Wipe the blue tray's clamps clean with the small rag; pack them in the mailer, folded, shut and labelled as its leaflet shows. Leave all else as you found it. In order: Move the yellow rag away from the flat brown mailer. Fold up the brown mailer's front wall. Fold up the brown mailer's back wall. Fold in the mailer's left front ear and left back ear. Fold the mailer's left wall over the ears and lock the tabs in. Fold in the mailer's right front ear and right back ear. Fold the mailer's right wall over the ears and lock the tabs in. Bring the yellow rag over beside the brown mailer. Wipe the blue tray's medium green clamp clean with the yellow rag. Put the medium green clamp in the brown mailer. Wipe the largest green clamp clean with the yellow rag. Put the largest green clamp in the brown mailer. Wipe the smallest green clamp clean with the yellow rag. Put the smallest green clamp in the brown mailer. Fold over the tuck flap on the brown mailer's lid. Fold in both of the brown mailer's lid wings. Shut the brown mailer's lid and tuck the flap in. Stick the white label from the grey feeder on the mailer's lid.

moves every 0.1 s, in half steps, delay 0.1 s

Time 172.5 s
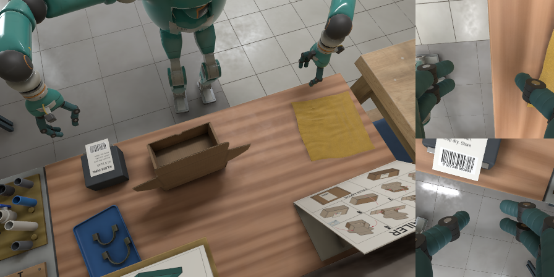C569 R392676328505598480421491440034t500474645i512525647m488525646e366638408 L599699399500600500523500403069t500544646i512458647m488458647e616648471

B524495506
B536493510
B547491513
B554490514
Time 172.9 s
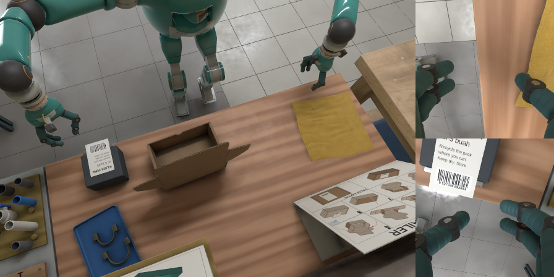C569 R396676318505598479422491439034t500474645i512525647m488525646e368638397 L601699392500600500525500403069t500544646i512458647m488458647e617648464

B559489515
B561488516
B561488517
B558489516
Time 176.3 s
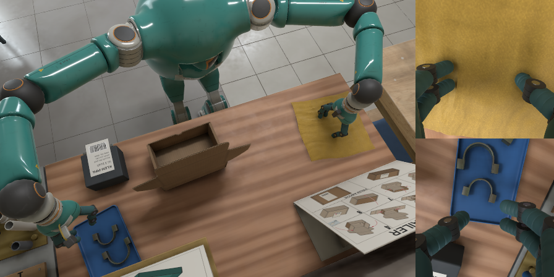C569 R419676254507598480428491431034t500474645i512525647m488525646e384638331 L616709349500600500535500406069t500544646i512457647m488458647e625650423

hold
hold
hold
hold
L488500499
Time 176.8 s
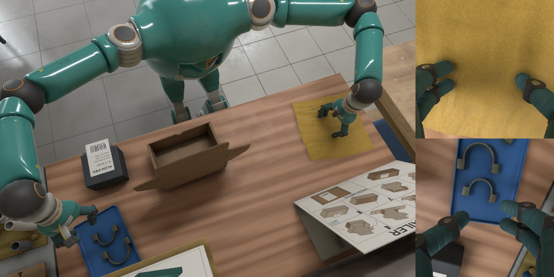C569 R420676254507598480428491431034t500474645i512525647m488525646e384638331 L616709349500600500535500406070t500544646i512457647m488457647e625650423

L468502493
L452504488
L441504484
L437504484i500501500
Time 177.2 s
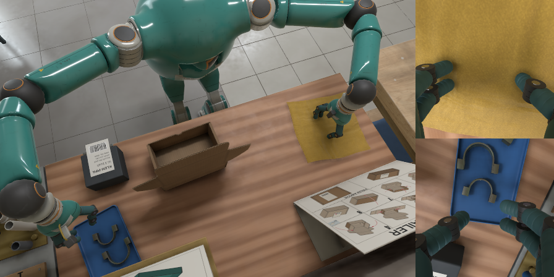C569 R420676254507598480428491431034t500474645i512525647m488525646e384638331 L610709348500600500535500406070t500544646i512457647m488457647e625651421

L435504485
L435504485m500501500
L435504485t500501499
L435504485
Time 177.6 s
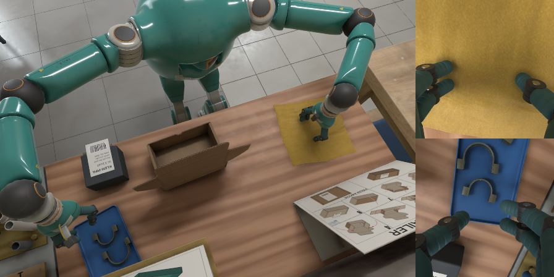C569 R420676254507598480428491431034t500474645i512525647m488525646e384638331 L595709344500600500535500406070t500544646i512457647m488457646e623655412

L434504483
L434502483
L435502485t500499500
L435504485t500499501m500499500
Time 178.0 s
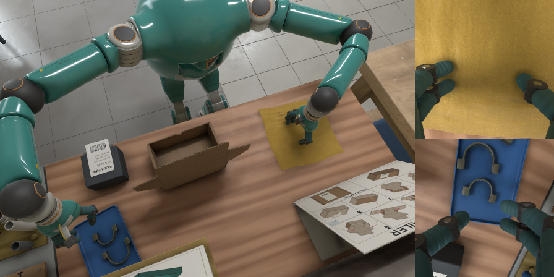C569 R420676254507598480428491431034t500474645i512525647m488525646e384638331 L582709342500600500535500406070t500545645i512457646m488458646e621657404

L437504484
L437504484
L435504485i500499500
L438504486
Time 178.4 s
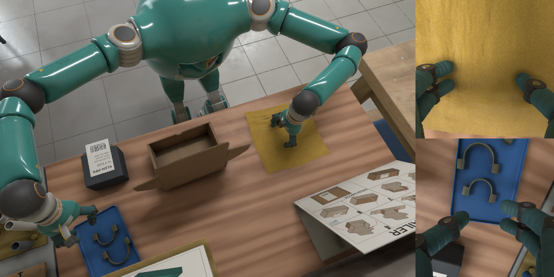C569 R420676254507598480428491431034t500474645i512525647m488525646e384638331 L569709338500600500535500406070t500544646i512457646m488457646e617660394

L446504486
L462504490m500499501
L482504495
hold
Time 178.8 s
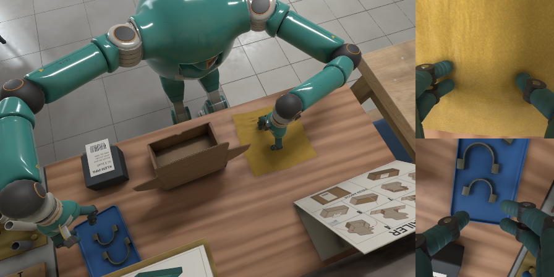C569 R420676254507598480428491431034t500474645i512525647m488525646e384638331 L557709336500600500535500406070t500544646i512457646m488457646e611662386

Li500501500
hold
R499512494501496502500t500504500i500495500m500496500 L500498500t500492500i500509500m500508500
R499532480504488503500 L500486500t500495500i500504500m500504500
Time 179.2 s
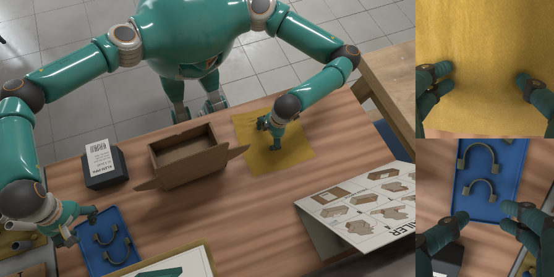C569 R420676254507598480429491431034t500474645i512525647m488525646e384638331 L557709336500600500535500406070t500544646i512457646m488457647e611662385

R499552467505480506500t500504500m500496500 L504472500498500501500t500484497i500512499m500513498
R498568459508476507500t500505499i500496499m500496499 L512462501499500503500t500474493i500520496m500521496
R499564465505478506500t500501500i500499500m500499500 L534466501497500512500t500498500i500502500m500502500
R500546482502488504500t500505499i500495499m500496499 L568480502495500522500i500497501m500496501
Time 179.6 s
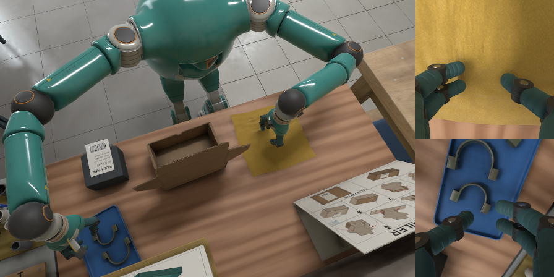C569 R419689247506599487440493420023t500480645i512519646m488520646e390642325 L559702336498600499535500406031t500522642i512474645m488474645e612660386

R501530497t500499501i500501501m500500501 L592492506494500529500
R500524500 L598496505493498532500
R500522500 L589504504494498529500
R500518500i500501500 L571518503494500525500
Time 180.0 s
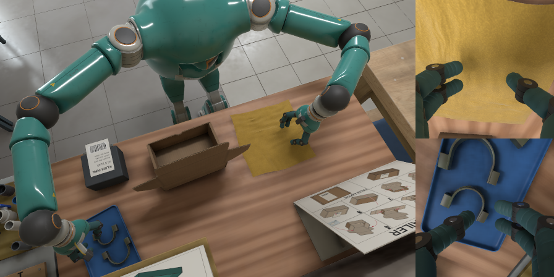C569 R419695246505599487443492418023t500480645i512519647m488520647e391645324 L577701337476597495535504406049t500533645i512468646m488467646e621659404

R500512500 L546532502496500515500
L519538502
L503538501
L498532501500500500500
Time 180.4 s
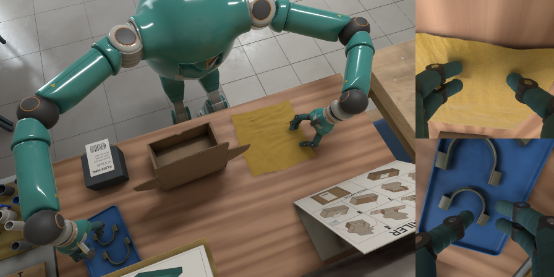C569 R419698246505599487443492418023t500479646i512520647m488520647e391645324 L585707337467594493534506406049t500534645i512468646m488467646e624661412

L500522500
Li500500501
Lt500502501
L498520501
Li500501502
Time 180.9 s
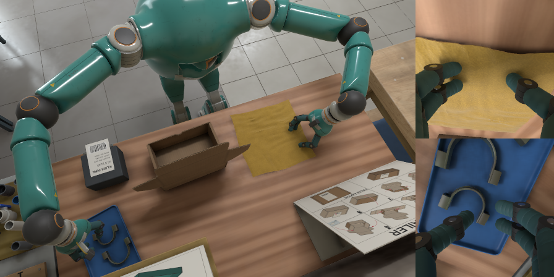C569 R419697246505599487443492418023t500479646i512520647m488520647e391645324 L585708337467594492534505406049t500533645i512466645m488467646e624662413

R501506497
R501516497 Lt500503501
R501524497
R502528499 Li500500502
R504528498 Lt500503501
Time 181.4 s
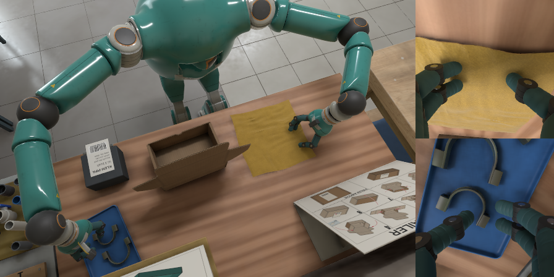C569 R419700246505599487443492418023t500479646i512520647m488520647e391647324 L585708337467594493534505406049t500533645i512467646m488467646e624662413

R501528497501500502500
R501528497 Lt500504501i500500502
R501526497 Lt500504501
R502518499 Lt500504502
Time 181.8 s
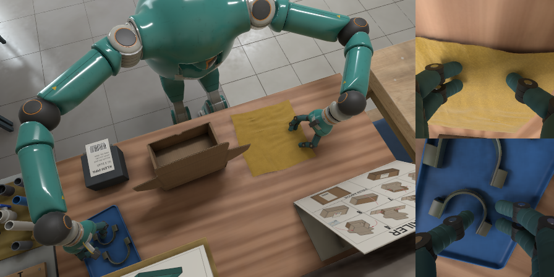C569 R419706246504599487443492418023t500479646i512520647m488520647e391649323 L585708337467594493534505406049t500533645i512467646m488467646e624662413

R504508498 Li500500502
hold
Lt500505501
hold
Li500499502
hold
Lt500505501
Li500499501
Lt500506500
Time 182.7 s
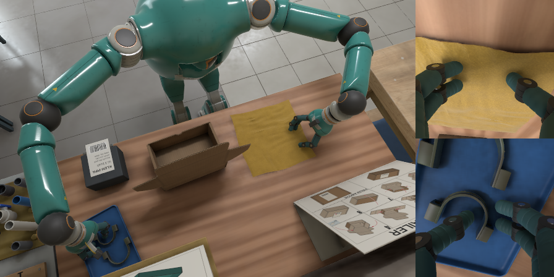C569 R419709246505599487443492418023t500479646i512520647m488520647e391649323 L585708337467594493534505406049t500534646i512468647m488467646e624662413

hold
Li500498501
R501502497t500504500i500495500m500496500
Rt500505500m500495500
Rt500505500i500494500m500495500
Rt500505500i500494500m500495500 Lt500506501
Rt500505500i500494500m500495500
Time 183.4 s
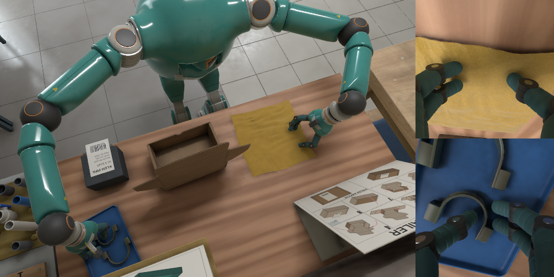C569 R419709246505599487443492418015t500484646i512515647m488516647e391649323 L585708337467594493534505406050t500534645i512468646m488467646e624662413

Rt500505500i500494500m500495500
Rt500505500i500494500m500494500 Li500497502
Rt500505500i500494500m500494500
Rt500505500m500494500
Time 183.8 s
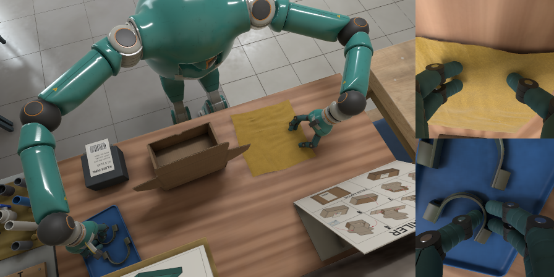C569 R419709246505599487443492418002t500490646i512508647m488510647e391649323 L585708337467594493534505406050t500534645i512468646m488467646e624662413

Rt500506497i500495497m500496498
Rt500512493i500490494m500492495 Lt500506502
Rt500516490i500487492m500489493
hold
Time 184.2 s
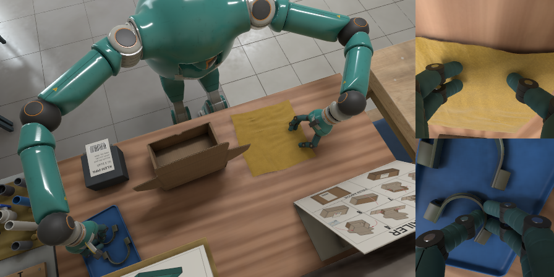C569 R419709246505599487443492418000t500492645i512506647m488507646e391649323 L585708337467594493534505406050t500534645i512467646m488467646e624662413

R502498499t500515492i500486494m500489495 Lt500507501i500497502
R502482499t500514494i500487495
R501464497
R501446497 Li500496502
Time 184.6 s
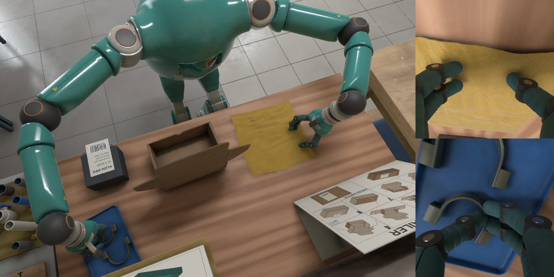C569 R419707246504599487443492418000t500493644i512506646m488506646e391649323 L585708337467594493534505406050t500534646i512467647m488467646e624662413

R503432501
R508426512
R514430529e489466514
R525452557500502500500 Le500500500
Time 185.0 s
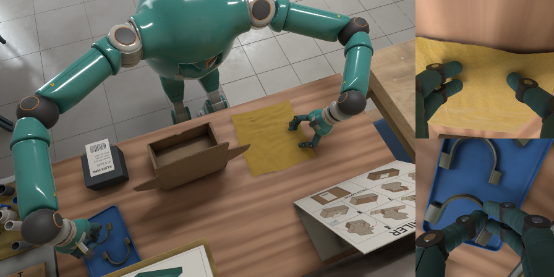C569 R420693247505599487443492418000t500493645i512506647m488506646e391644324 L585708337467594493534505406050t500534646i512467647m488467646e624662413

R538472582500504500500 Li500496501
R544484594t500515492i500486493
R546488595501502502500t500517490i500484492m500487494
R546490595t500519489i500483491m500485493 Lt500507500
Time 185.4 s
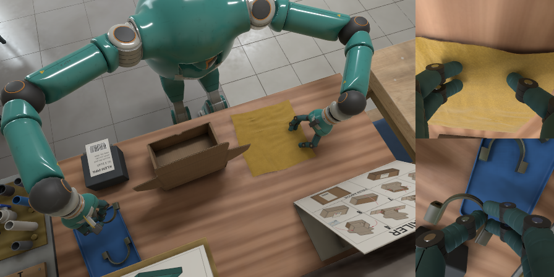C569 R427685264504599486442491419000t500493645i512506647m488506646e383639332 L585708337467594493534505406050t500534646i512467647m488467646e624661413

R547488597502504499500t500520488i500482490
R546488598502504499500 Li500496502
R546488598503502501500i500482491
R547488597503502501500 Lt500506501
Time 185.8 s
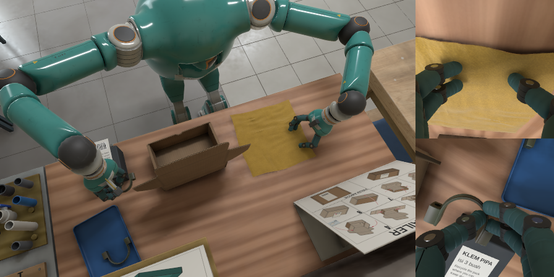C569 R437682285503599485440490421000t500494644i512505646m488506646e377637338 L585708337467594493534505406051t500535645i512467646m488467646e624661413

R547488597 Lt500505501
R546488595500504500500
R546488595 Li500495502
R549488596503502501500e521484483
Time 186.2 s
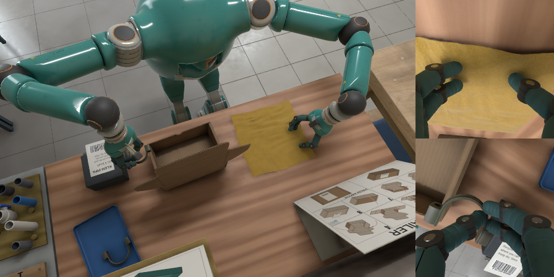C569 R446679307502599485438489422000t500494644i512506646m488506646e376635339 L585708337467594493534505406052t500536645i512467646m488467646e624661413

R552488593503502501500 Lt500504501
R563492583503504501500 Lt500504502
R576498570 Lt500503502
R589502550501502502500t500517491i500484492m500486494
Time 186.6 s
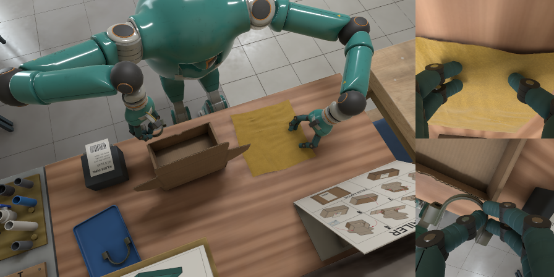C569 R458676327500599485437488424000t500494644i512506646m488506646e384632333 L585708337467594493534505406051t500535645i512467646m488467646e624661413

R596506533500504500500t500515492i500485493m500488495e612480443
R600510518500504500500t500513493i500487494m500490496e613482454 Li500496502
R600512509t500515492i500486493m500489495e611490464 Lt500503501
R601514506500502500500t500514493i500487494m500490495
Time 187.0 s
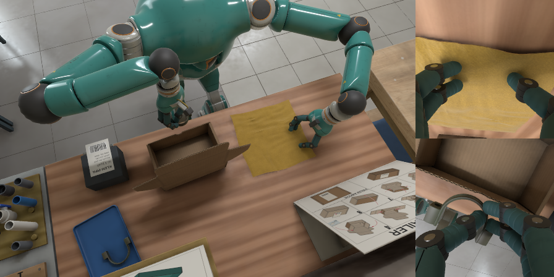C569 R478677335499599484435487425000t500493645i512506646m488506646e408628320 L585708337467594492534504406051t500535646i512466647m488467646e624661413

R601514506500502500500t500515492i500486493m500489495
R601514506500502500500t500517491i500484492m500487494 Lt500503500
R600512505500502500500t500519489i500483491m500485493
R600514505500504500500t500520488i500482490m500485492e597498506 Li500497502
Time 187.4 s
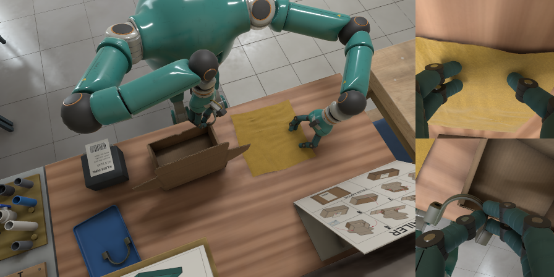C569 R500680337498599484434487426000t500493645i512506646m488506646e433628315 L585708337467594493534505406051t500534646i512466647m488467646e624661413

R600514505
R600512505497502499500i500482491
R598514505
R600514505500502500500 Lt500502501
